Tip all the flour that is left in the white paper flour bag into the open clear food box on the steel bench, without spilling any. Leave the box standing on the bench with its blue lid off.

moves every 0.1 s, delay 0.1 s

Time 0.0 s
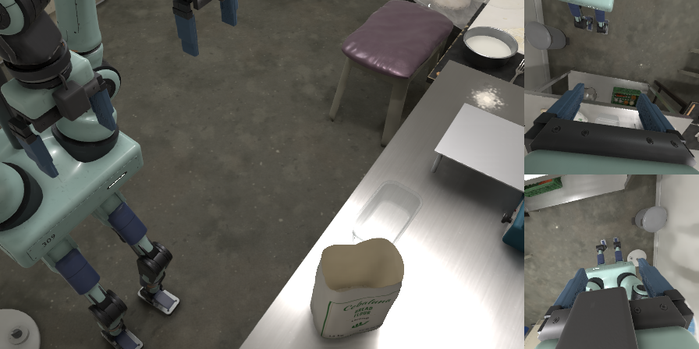C552 R436625357500600500443500418094e370598369 L477624420500600500557500582094e416596451

hold
L501502497498497499500
L503505491494492496500
L506509483489485494500
L507512477484479492500
L509514473480476491500
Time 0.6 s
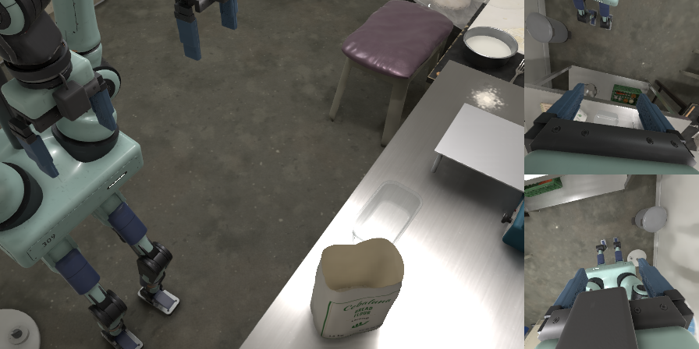C552 R436625357500600500443500418094e370598369 L478626418503600495551503586094e413596451

L509514470478474492500
L510514469476474493500
L510515468475474494500
L510515467475475496500e472501492
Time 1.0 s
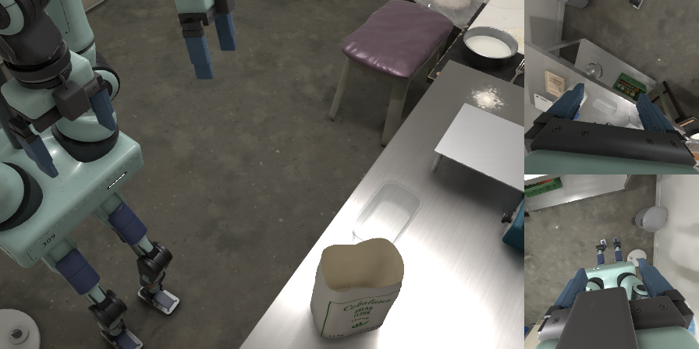C552 R436625357500600500443500418094e370598369 L481630408516595475527520594094e404595449

L509516465474476497500
L509517464473477499500
L509518463472478501500
L509518462471478503500
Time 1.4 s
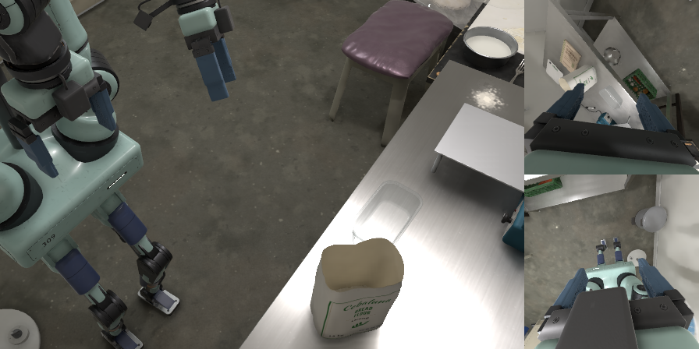C552 R436625357500600500443500418094e370598369 L484636397530584455503546589094e396596447

L509519460471479505500
L509520458471480506500
L509522457472481508500
L509523456472481510500e525498512
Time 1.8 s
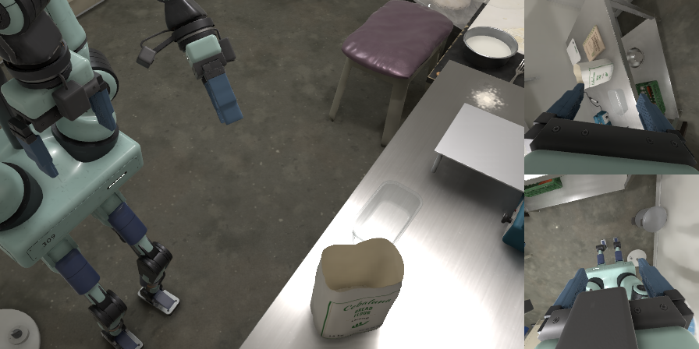C552 R436625357500600500443500418094e369598369 L487642384539568439481571567094e395596449

L510524455472481512500
L509524456474481513500
L509523460478482513500
L508522463480483513500
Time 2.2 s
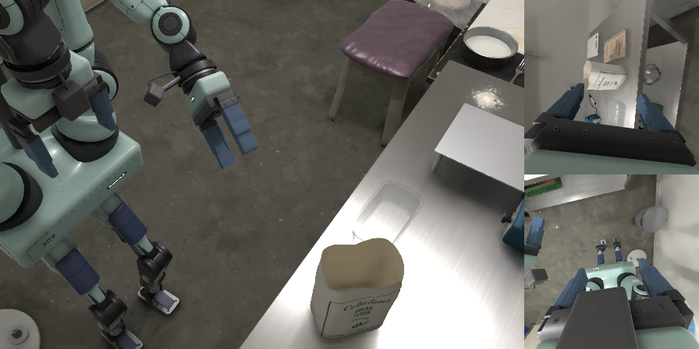C552 R436624357500600500443500418094e369598369 L491649370547552429460584536094e406595454

L509523462481481514500e608536535
L509524458480479515500e613549517
L511526456480477515500
L511526457481475514500
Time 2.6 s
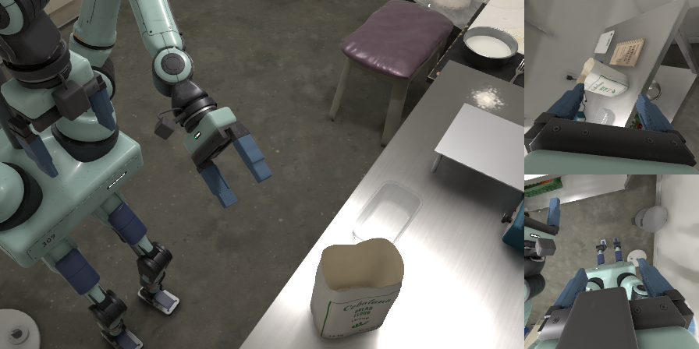C552 R436624357500600500443500418094e369598369 L494656358555544429442581507094e437604465

L512523461481473513500
L513522466481472512500
L514520470481471510500
L514519473482470508500
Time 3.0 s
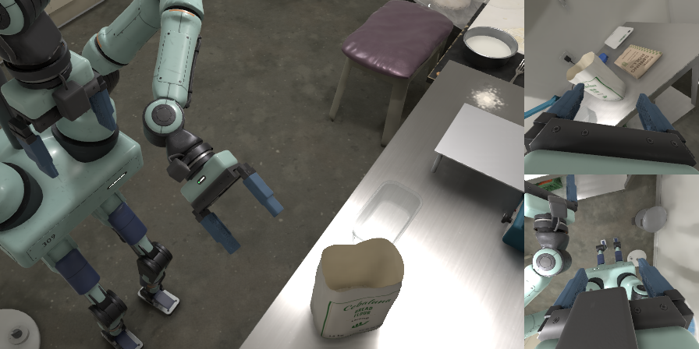C552 R436624357500600500443500418094e369598369 L498665345567540438433569472094e461621454

L513517476482470506500
L513516479481470504500
L513515482480470502500
L513514484480471500500
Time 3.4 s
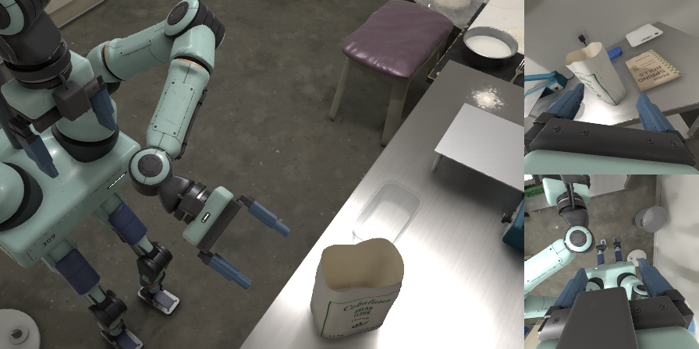C552 R436625357500600500443500418094e370598369 L503671337582535455443554438094e468634435

L512512485479471499500
L512511487479472497500
L512510489478472495500
L512509490478473494500
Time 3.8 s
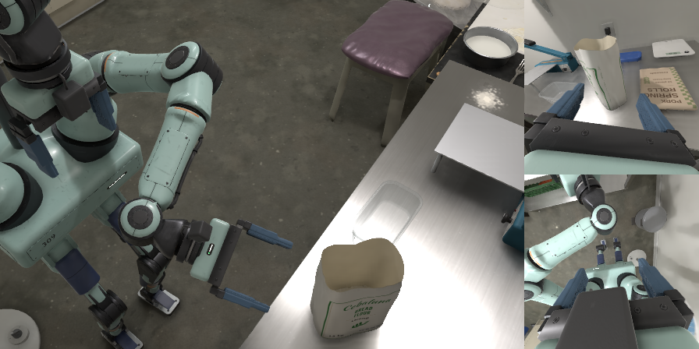C552 R436624357500600500443500418094e370598369 L507675332594527477468536412094e466645417

L512508492477474492500
L511507493478476491500
L508506495481480491500
L506504497486485492500
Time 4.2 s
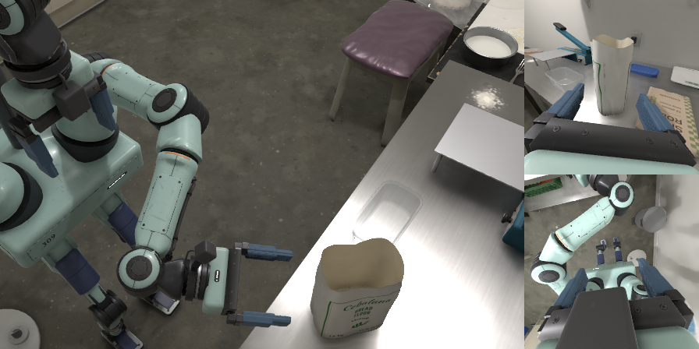C552 R436625357500600500443500418094e370598369 L511678329599517501499514401094e460656402

L503502499491491495500
hold
hold
hold
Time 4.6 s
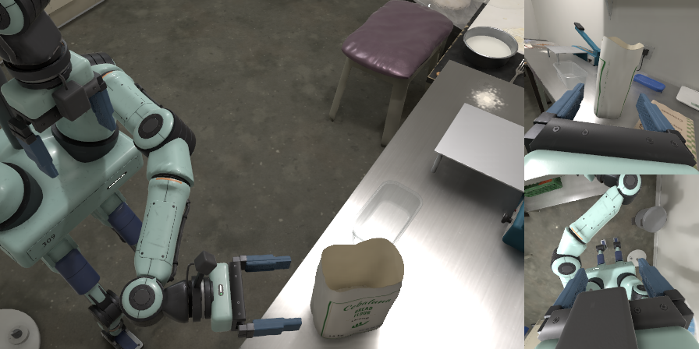C552 R436625357500600500443500418094e370598369 L512679328599511513513500401094e454662395

hold
L507502500
L515504501
L527507501500501500500
L535508502500502500500
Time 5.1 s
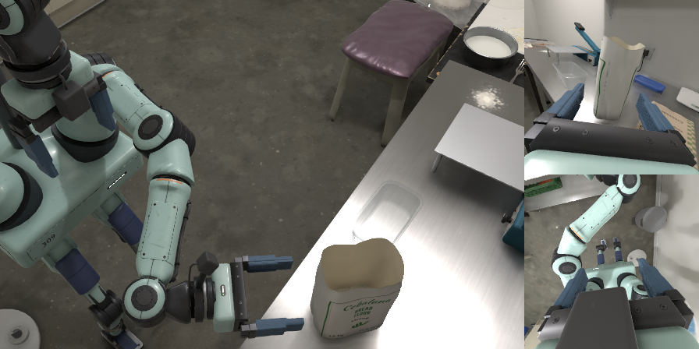C552 R436625357500600500443500418094e370598369 L514679328599511513513500401094e454662395

L541508503
L543507504
L543505504
L540504504
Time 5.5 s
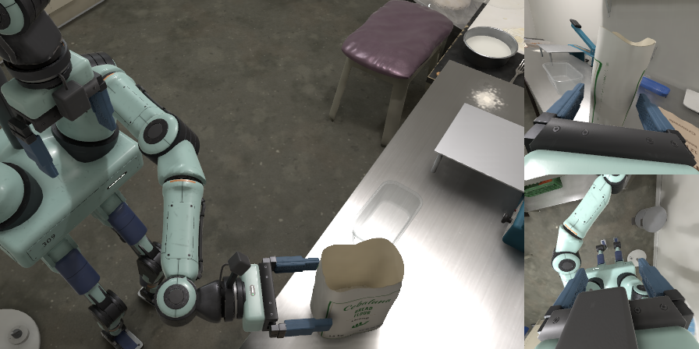C552 R436625357500600500443500418094e369598369 L526682329599511511512500401094e456665395

L533504503
L525502503
L515502501
hold
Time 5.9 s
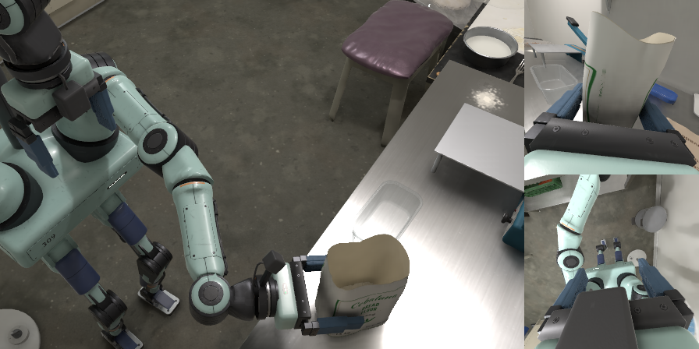C552 R436625357500600500443500418094e369598369 L538683330599511511511500401094e455670394

hold
L500500500500500500483
hold
hold
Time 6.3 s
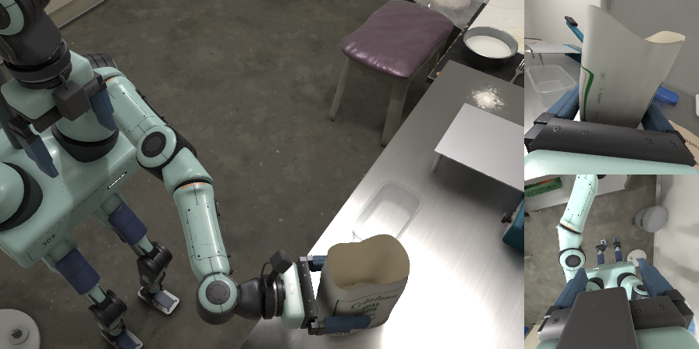C552 R436625357500600500443500418094e370598369 L540683330599511511511500401087e454671393

hold
hold
hold
hold
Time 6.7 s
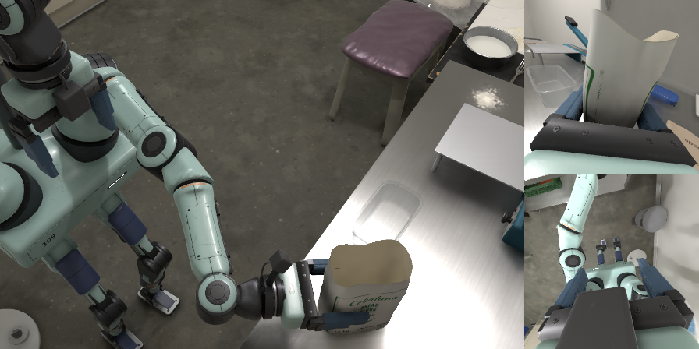C552 R436625357500600500443500418094e370598369 L540683330599511511511500401080e454670393

L501491502499500501500
L501483504496500503500
L502476508489500508500
L503476510483500513500
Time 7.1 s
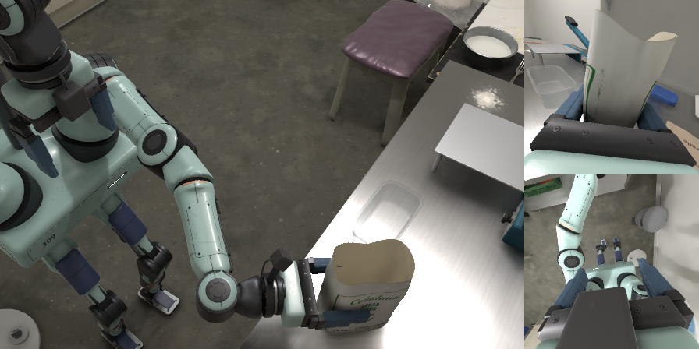C552 R436625357500600500443500418094e370598369 L540681331599512511511499401079e455669394

L503480512478500517500
L503483514476500519500
L503484517476500520500
L504484521476500520500
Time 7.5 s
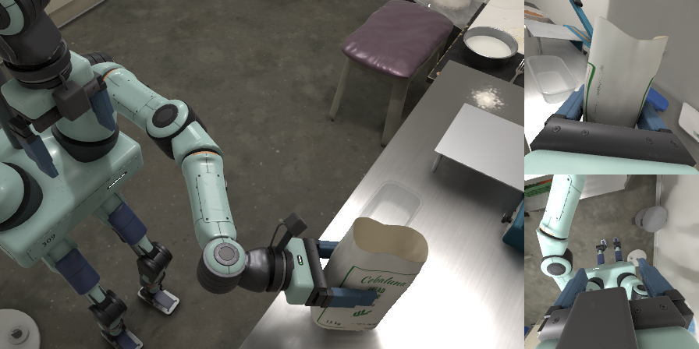C552 R436625357500600500443500418094e370598369 L541675334595530507513480403079e460660401

L506484525476500520500
L506484528475500519500e525485547
L507486530475500519500
L507488531475500519500
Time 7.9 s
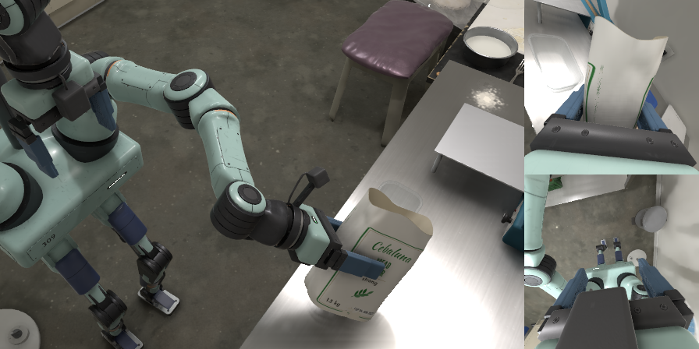C552 R436625357500600500443500418094e370598369 L542670342586551495520458412079e468653414

L507491531476500520500
L506495530476500520500
L505499527475500520500
L504501524475499519500
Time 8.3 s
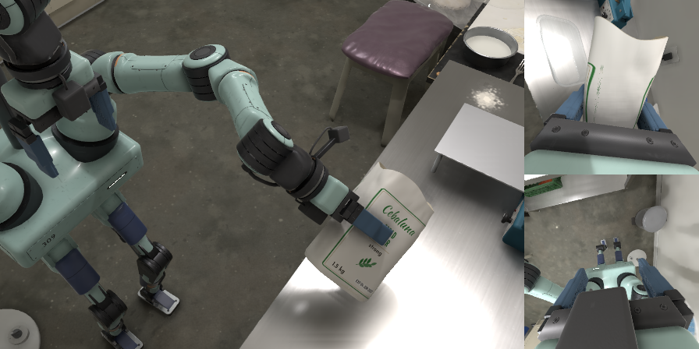C552 R436625357500600500443500418094e370598369 L545667352573565479532441426079e475651430

L503505519475499519500
L502508514476500519500
L501510509478500518500
L500509505482500515500
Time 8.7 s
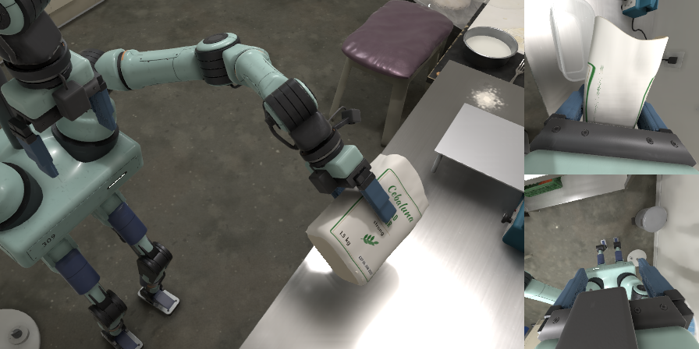C552 R436625357500600500443500418094e370598369 L546668359558571460546431444079e479654443

L499507502488500510500
hold
hold
hold
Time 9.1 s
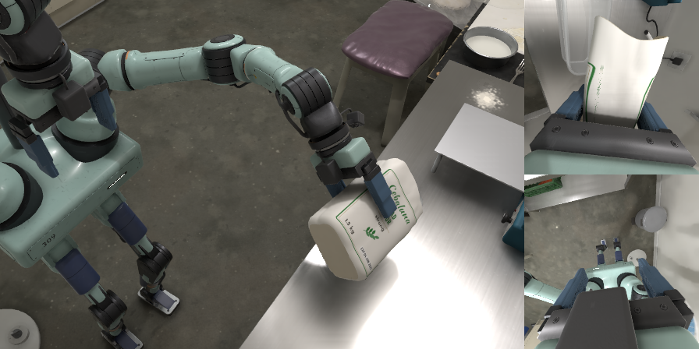C552 R436625357500600500443500418094e370598369 L546671360549571449555429456079e480658448

L500500500
hold
hold
hold
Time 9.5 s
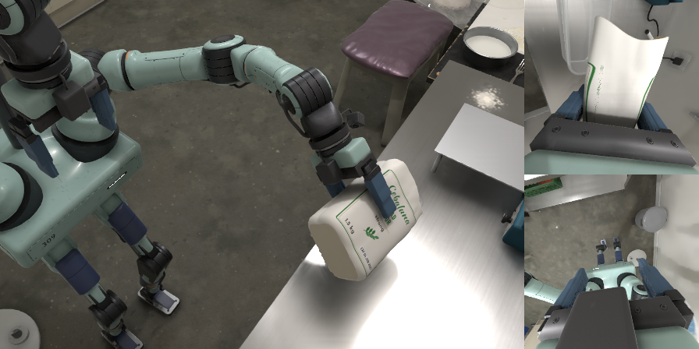C552 R436625357500600500443500418094e370598369 L546671360549571448556429456079e480659449

hold
hold
L500496501501498499495
L499493503502497498500
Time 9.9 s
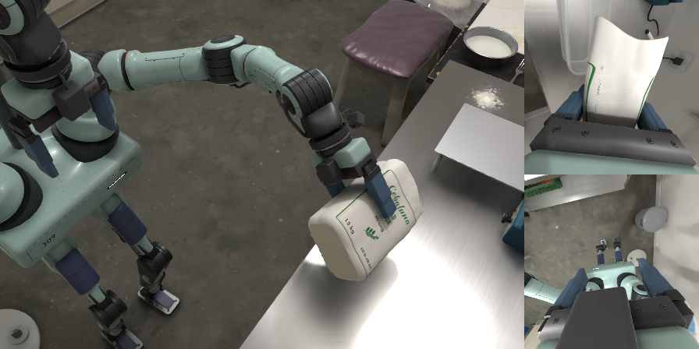C552 R436625357500600500443500418094e370598369 L546671360549571448556430456079e480659449

L498491505503495496500
L498492507504493496500
L498495507505493496500
L498498506505494497500
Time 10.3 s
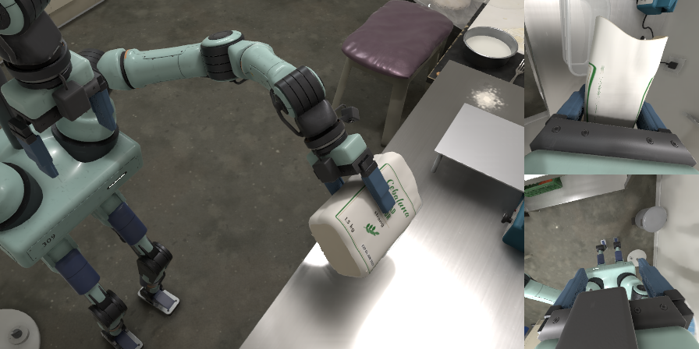C552 R436625357500600500443500418094e370598369 L545668362554570454555429457077e480656449

L498500504
hold
L500500501500499499500
hold
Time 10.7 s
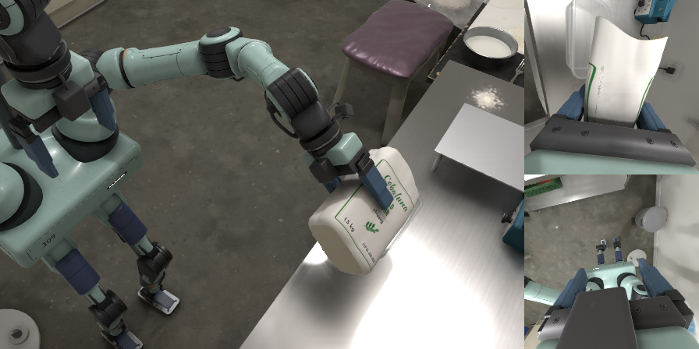C552 R436625357500600500443500418094e370598369 L545668363558571459556430456077e479654449

hold
hold
hold
hold
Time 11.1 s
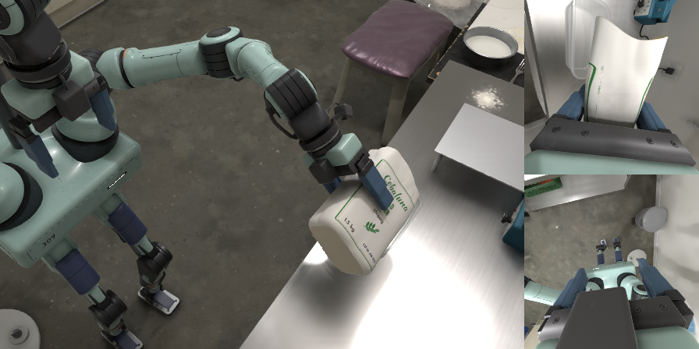C552 R436625357500600500443500418094e370598369 L545668363558570459555429456077e479654449

L502496503495500504500
L504493506491500508500
L507492510486500511500
L508493511484500512500e504512511
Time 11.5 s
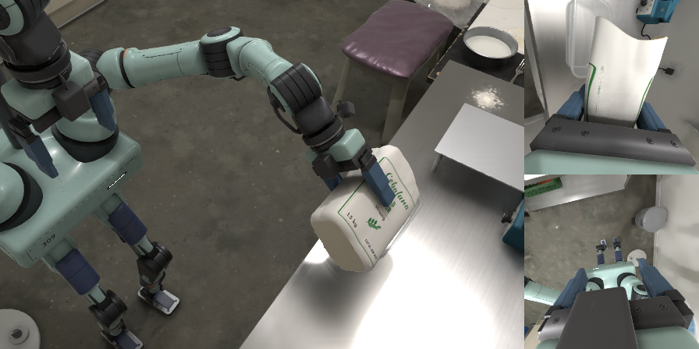C552 R436625357500600500443500418094e370598369 L546667364555571456559430460077e480655450

L510495512483500513500
L510496512483500513500
L510497512484500512500
L508497511486500511500
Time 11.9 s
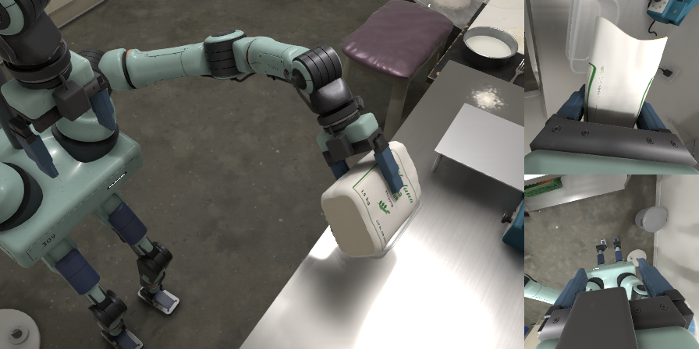C552 R436625357500600500443500418094e370599369 L549666367545569443569433473077e481659453

L507498509488500509500
L505497507490500507500
L504498506492500506500
L504497505493500506500
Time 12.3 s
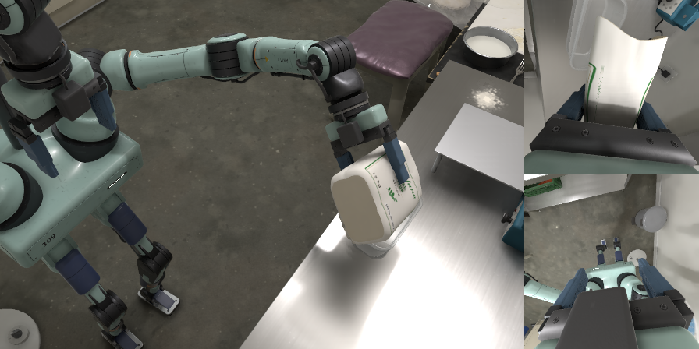C552 R436625357500600500443500418094e370599369 L551665370538565434575437482077e481662456

L503497504493500506500
L503497503493500506500
L502497502492500505500
L502497503492500505500
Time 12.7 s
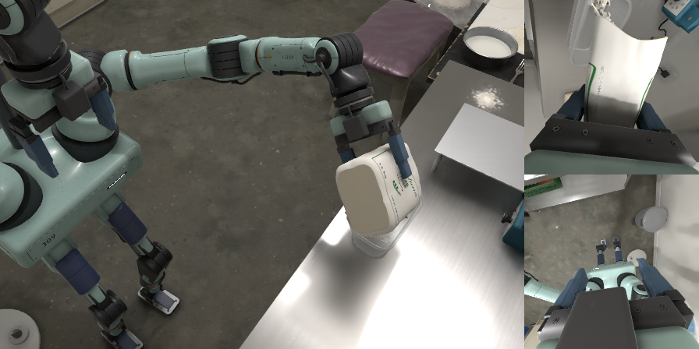C552 R436625357500600500443500418094e370599369 L552664372534562429580441486077e482663456

L501498502492500506500
L501498502493500506500
L501498501493500506500
L501498500493500505500
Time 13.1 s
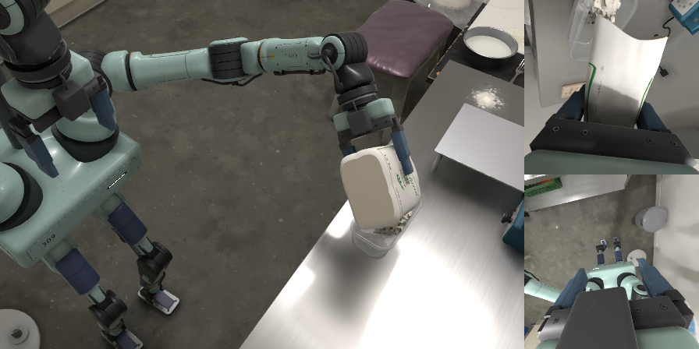C552 R436625357500600500443500418094e370599369 L552663372530557424583445491076e482665457

L500498500493500506500
L500499500493500506500
L500499501493500506500
L500499500492500505500
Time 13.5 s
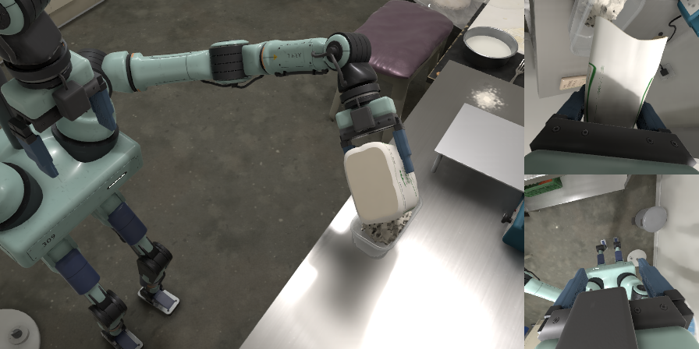C552 R436625357500600500443500418094e370599369 L552663372526553419587450496076e482666457

L500498500492500505500
L501498500493500506500
L501498501493500506500
L501498501493500506500
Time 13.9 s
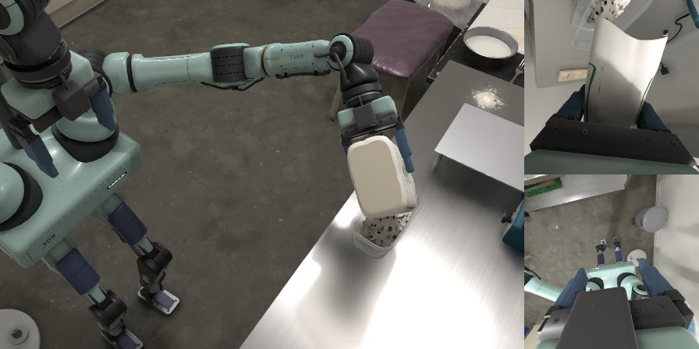C552 R436625357500600500443500418094e370599369 L553662373523548415590456500076e482669457

L501499502493500506500
L501499502492500506500
L502499503492500506500
L503499503491500507500
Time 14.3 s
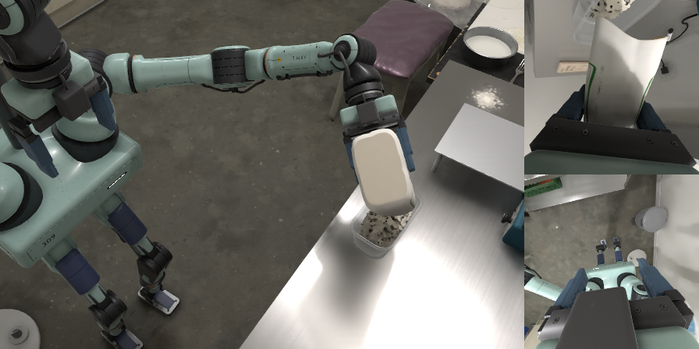C552 R436625357500600500443500418094e370599369 L553662373520542411592462503076e482671457

L504499505491500507500
L505500506490500508500
L506501507490500508500
L507502508490500507500
